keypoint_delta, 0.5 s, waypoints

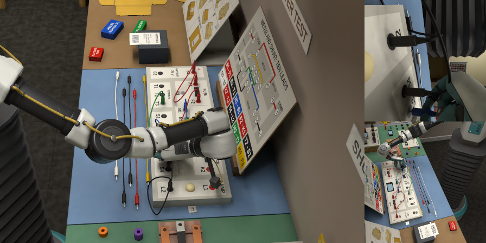R -10 1075 983, -24 70 67, -96 -10 -25, 0, tips 16 36 106, 18 57 109, 6 45 63, -10 43 56, -22 42 51. Base. Camera 1131, 2 69 72, 100 -3 0

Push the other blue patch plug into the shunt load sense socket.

R496512496511501502502497504t506529478i507472476m500500500r500500500l500500500 B500500500
